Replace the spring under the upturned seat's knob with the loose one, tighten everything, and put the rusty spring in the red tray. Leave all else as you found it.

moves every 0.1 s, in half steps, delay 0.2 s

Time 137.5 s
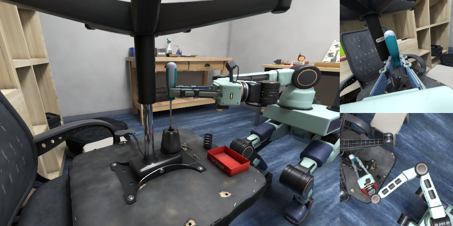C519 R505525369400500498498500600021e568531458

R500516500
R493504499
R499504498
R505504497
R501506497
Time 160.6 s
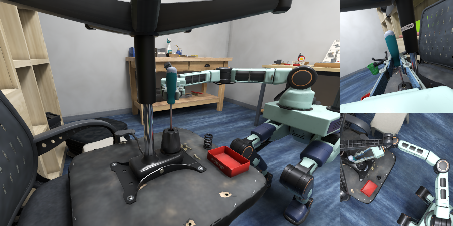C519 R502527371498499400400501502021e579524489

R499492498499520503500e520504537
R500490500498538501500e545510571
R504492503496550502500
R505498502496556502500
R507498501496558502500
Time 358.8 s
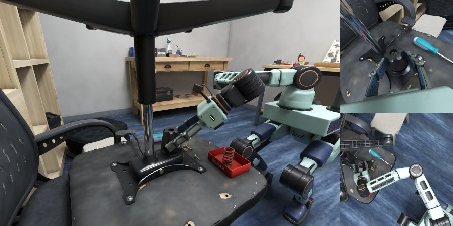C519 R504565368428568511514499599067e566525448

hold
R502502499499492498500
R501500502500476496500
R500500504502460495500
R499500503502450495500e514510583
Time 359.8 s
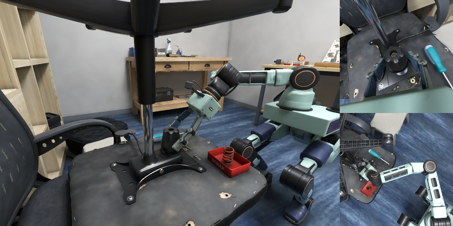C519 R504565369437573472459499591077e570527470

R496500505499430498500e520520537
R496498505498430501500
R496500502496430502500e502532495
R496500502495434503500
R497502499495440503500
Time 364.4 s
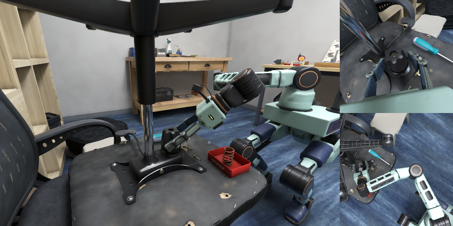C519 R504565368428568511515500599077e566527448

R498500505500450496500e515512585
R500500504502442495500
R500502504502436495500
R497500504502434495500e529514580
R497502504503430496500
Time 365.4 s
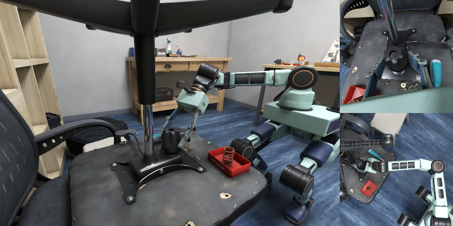C519 R503565370456573447423500563077e576531483

R497502499496440502500
R497500499496446502500
R497500499496452500500
R499500498497466499500
hold
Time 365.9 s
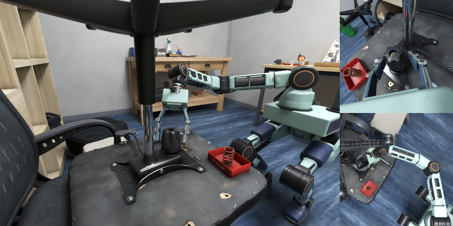C519 R502565370493569428400500510077e573536475

R500500500501496502500
hold
hold
R500500500500502500460
R500500500500502500460
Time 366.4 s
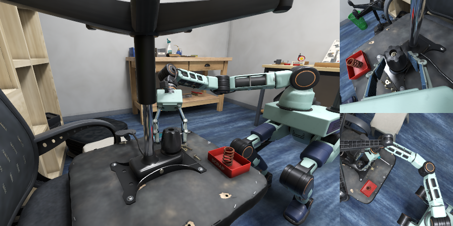C519 R502565370505568427400500494077e571535469

R500500500500500500460
R498500501500500500460
R498500501500500500490
R498500501500500500490
R500502500501508502490
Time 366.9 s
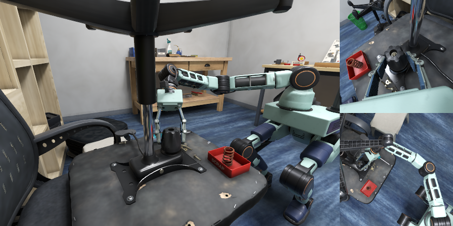C519 R502565370504568427400500494067e571535469

R500502500501524502500
R500502500500538500500e524518553
R501502502501546502500
R499502503499552503500
R501502502499556503500e521490548
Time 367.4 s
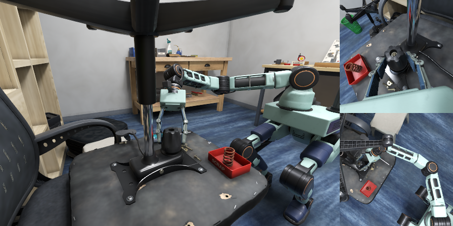C519 R502565370494569427400500508067e573536475

R501504502501560502500
R502504499501560502500e505474518
R502504499501564502500e495482496
R501504497501564502500
R501502497500564500500
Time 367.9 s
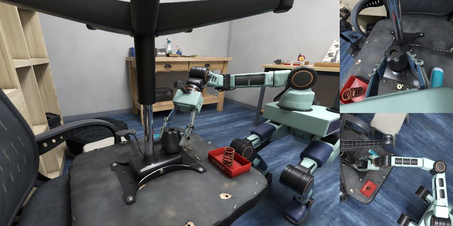C519 R503565370458568440418500557067e578533486

R499502498500564500500e470488439
R498500496500562500500
R498500496500562500500e468494409
R496500497498558501500
R496500497498554501500
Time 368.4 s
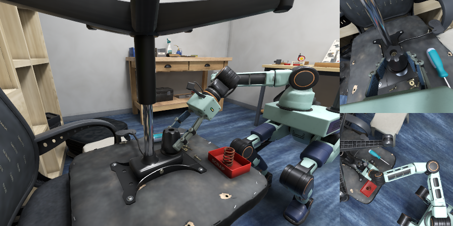C519 R504565369432568473463500593067e572529473

R495500498498550501500
R495500498498544501500
R496500500498532501500
R496498500498516501500
R496498502498508501510
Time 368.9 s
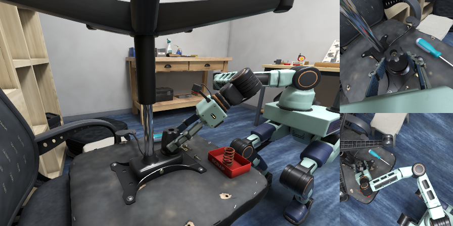C519 R504565368427568506508500600067e566527451

hold
R496500502
hold
R500502500500490500500
R501500502501474497500
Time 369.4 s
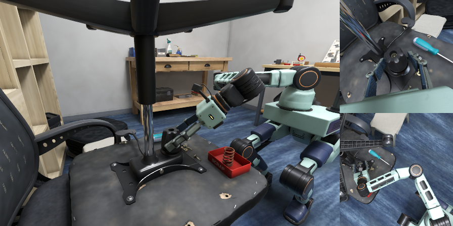C519 R504565368428568511515500599077e566527447

R500500504501460497500e510512570
R500500504500450496500
R500502504502442495500
R499500503502438495500
R499500503502434495500e530516582
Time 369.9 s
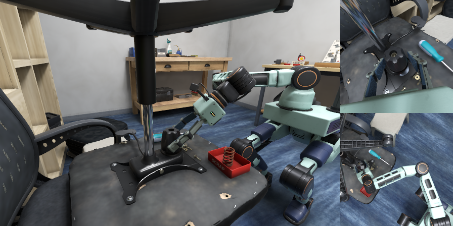C519 R504565369429570491488500599077e568528461

R498500505501430497500
R498502505499430498500
R496500505500428500500e521516539
R495498503498430501500
R495500503498432501500e497522490
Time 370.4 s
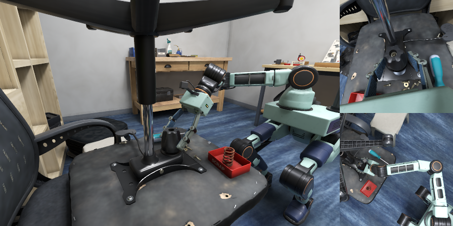C519 R503565370449572453432500573077e575530482

R495498503496434502500
R497500499496438502500
R499500498496448502500
R499502498496454500500
R497500499498466501500
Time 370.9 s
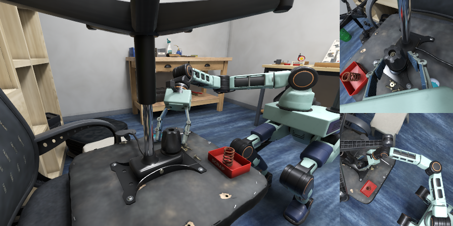C519 R502565371486570430402500519077e574536478

hold
R500500500
R501502502500500500500
hold
hold
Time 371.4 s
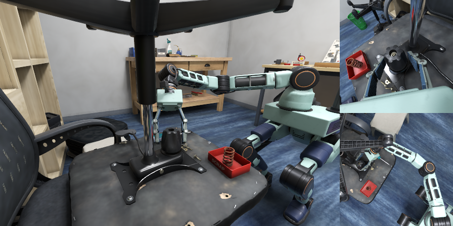C519 R502565370504569427400500494077e571535469

R500500500500502500460
R500500500500500500460
R500500500500500500460
R500498500500500500460
R497498499500500500490
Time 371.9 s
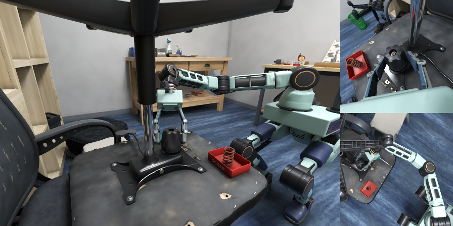C519 R502565370504568427400500494069e571535469

R497500499498500501490
R497500499498510501490
R500500500501524502500e514512535
R500500500501540502500
R500502500498548501500
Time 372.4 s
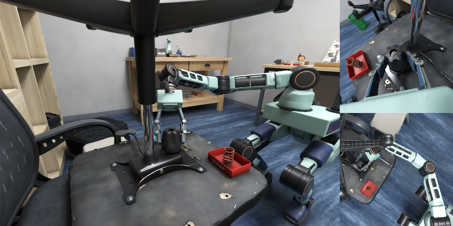C519 R502565370504568427400500495066e571535470

R499502503498554501500e526502558
R499502503499556503500
R499502503499560503500e513478534
R498502501499564503500
R498502501499564503500e495482496
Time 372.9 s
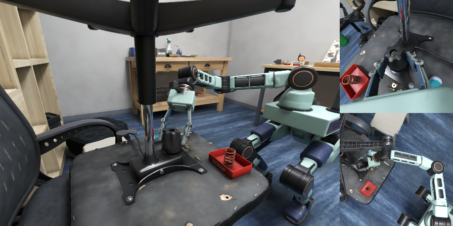C519 R503565370474569432407500536066e577536483

R499502498501564502500
R499502498501566502500
R496500497499564503500e470494434
R496500497499564503500
R495500498499564503500
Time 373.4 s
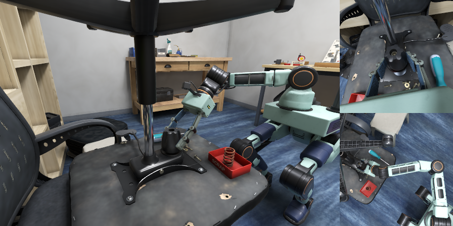C519 R504565369441569458443500582066e575530481

R495498498499560503500
R495498498499554503500
R493498499499550503500
R494498501499546503500e489502420
R494498501499534503500
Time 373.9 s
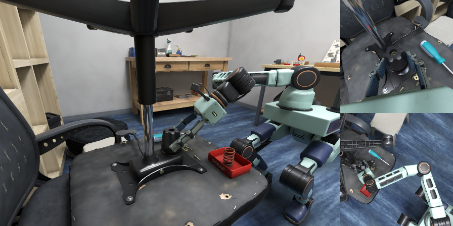C519 R505565368428569494491500600066e567527459

hold
R495498503499508503511
hold
hold
hold
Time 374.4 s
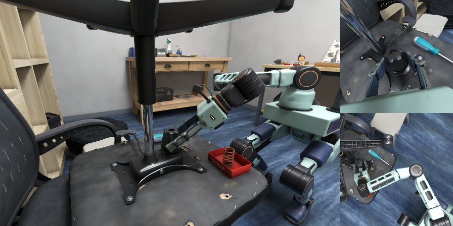C519 R504565368428568510514500599069e566527448

R501500502500492500500
R501500502501474497500
R499500503502460495500
R500500504502450495500
R500500504501442493500e521514591
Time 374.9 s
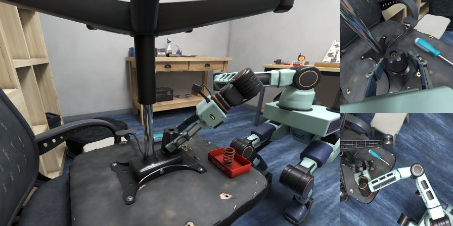C519 R504565368427569505506500600077e566527452

R500502504501438493500
R497502504502434495500
R497500504501430497500
R497500504499428498500e527512560
R496500505499428498500e520520537
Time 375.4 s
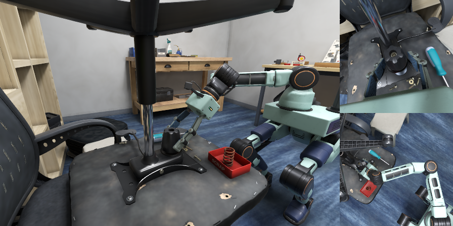C519 R504565369439573469454499589077e572529474

R496500505498432501500
R496498505496434502500e502528495
R495498503495434503500
R497502499495440503500
R497500499496446502500
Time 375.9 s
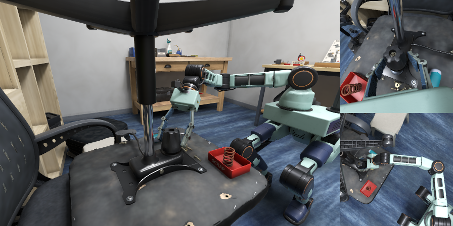C519 R502565371471572437409500542077e576534482

R497500499496452502500
R499500498496466502500
hold
R500498500500498500500
hold
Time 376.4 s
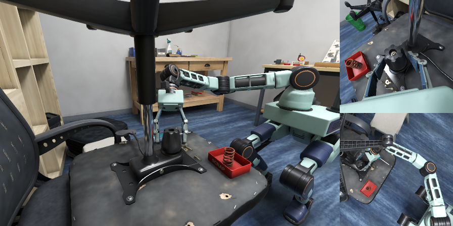C519 R502565370503568427400500496077e571535470

hold
R500502500500500500460
R500502500500500500460
R500500500500500500460
R497500499501500502460
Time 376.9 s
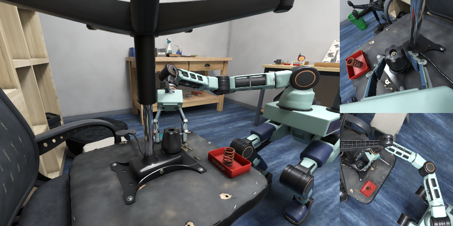C519 R502565370504568427400500494077e571535469

R497500499501500502490
R497500499500500500490
R499500498500510500490
R501500497501524502500e513514534
R501502497500538500500
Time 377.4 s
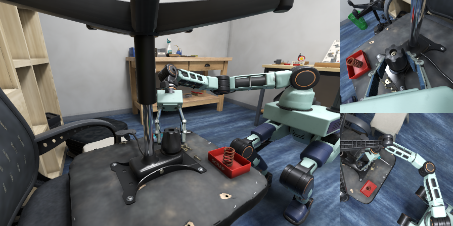C519 R502565371505568427400500494067e571535469

R498502501498548501500
R497502504498556501500
R496502505501560502500e523488551
R496502505501560502500
R497502504499564503500e506476520
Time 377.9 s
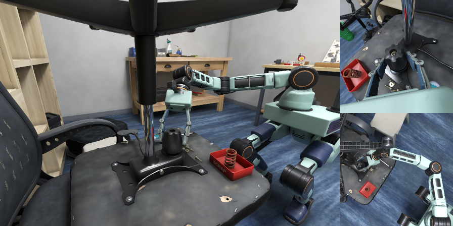C519 R503565369481568430404500526067e576537481

R498502501499566503500e496484497
R499502498499566503500
R498502496500566500500
R496502497500568500500e468488435
R495500498499566503500
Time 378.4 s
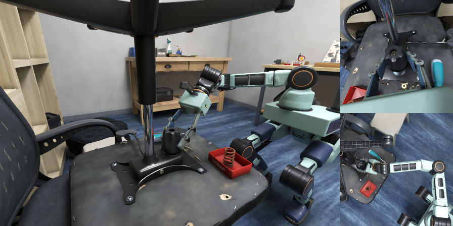C519 R504565369446568451432500574067e577532483

R495500498499564503500e468494410
R493498499498562501500
R493498499498556501500
R493498499499550503500
R491498500499548503500
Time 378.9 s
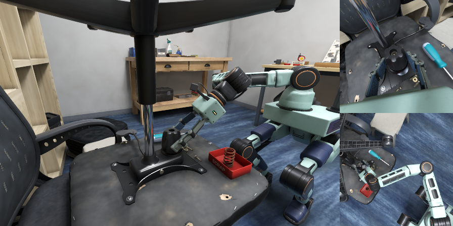C519 R505565368428569487482500598067e568529463

R492498502499536503500
hold
R493498504499508503510
hold
hold
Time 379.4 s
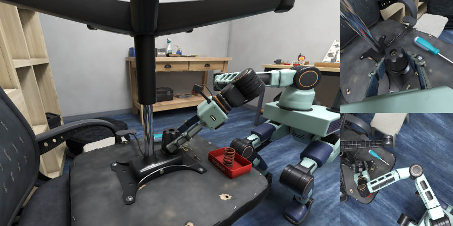C519 R505565368428569509512499599067e566527448

hold
R500500500500492500500
R501500502499476498500e505510543
R500500504501460497500
R500500504501448497500
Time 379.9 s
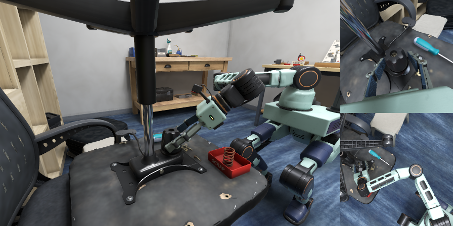C519 R504565368427568509512500599077e566527449

R500500504500442496500
R500502504502438495500e526514588
R497500504503434496500
R497500504501432497500
R498500505499430498500e528514558
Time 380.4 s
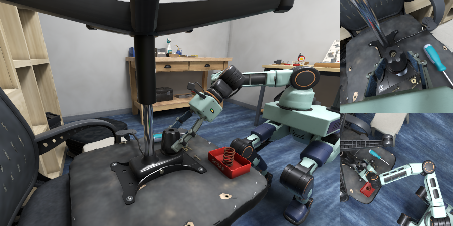C519 R504565369434571476465499594077e571530471

R497500504499428498500
R495500503498430501500e510520515
R493500504498432501500
R495500503496436502500e490528472
R497498499496440502500
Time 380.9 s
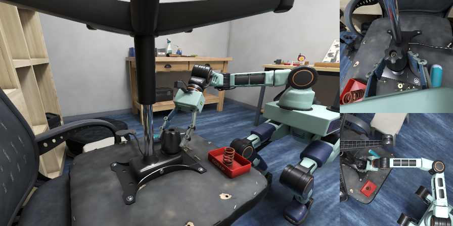C519 R503565370463571440415500553077e577533484

R499502498498446501500
R497500499498452501500
R497500499498466501500
R500500500498484501500
hold
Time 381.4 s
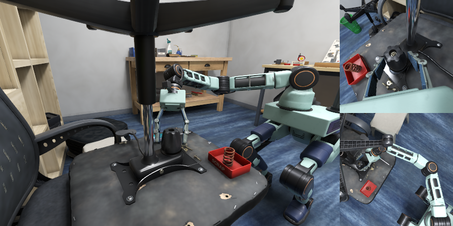C519 R502565370499569427400500501077e572536472

hold
hold
R500500500500502500460
R500500500500500500460
R500500500500500500460
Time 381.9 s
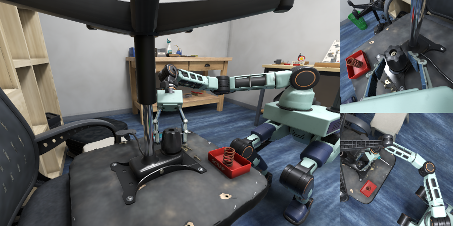C519 R502565370504568427400500494077e571535469

R499500498500500500460
R497500499500500500490
R497500499500500500490
R499500498500510500490
R499502498500524500500
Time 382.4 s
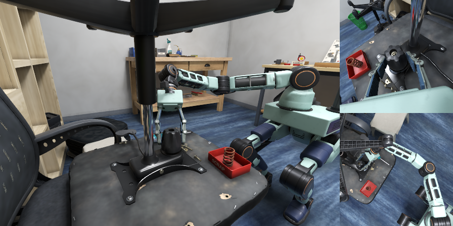C519 R502565370504568427400500494066e571535469

R500502500500540500500
R497502504501550502500e526508561
R496502505501554502500
R496502505500558500500e522486550
R496502505500562500500e514478535
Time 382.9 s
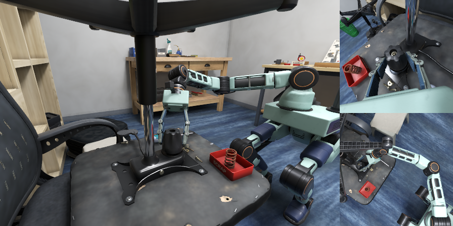C519 R503565369488568428401500516066e575537478

R497502504501566502500
R498504501500568500500e496474500
R497502499500568500500e485486476
R497502499500568500500
R496502497500566500500e469494433
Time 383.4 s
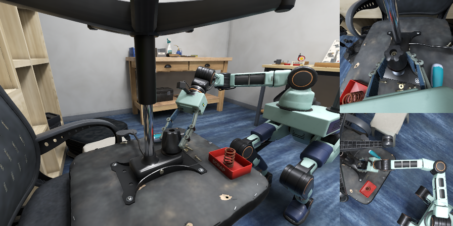C519 R504565369452568445424500565066e577532485

R495500498498566501500
R495500498499564503500
R493500499499562503500
R493498499498556501500
R491498500498552501500e484498409
